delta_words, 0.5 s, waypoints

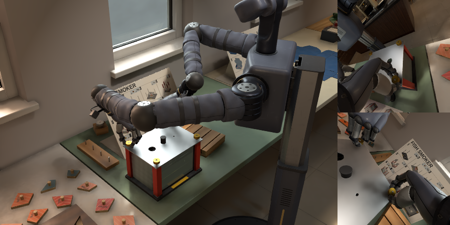R -11 877 1354, 0 100 -1, -95 0 31, 18, tips 14 29 124, 23 63 125, 6 62 125, -10 43 56, -22 42 51. L -168 878 1200, 0 100 0, -96 0 28, 17, tips 17 -30 124, 24 -62 126, 6 -61 125, -10 -43 56, -22 -41 51. Base. Camera 1062, -1 53 85, 100 1 0

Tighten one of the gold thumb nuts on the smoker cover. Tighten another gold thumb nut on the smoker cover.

R right 0 cw 39 close 15t503512497i499494499m500495498r500500500l501499501 L away 1 cw 38 close 15t498486496i499509497m500504499r500500500l500500500 B500500500
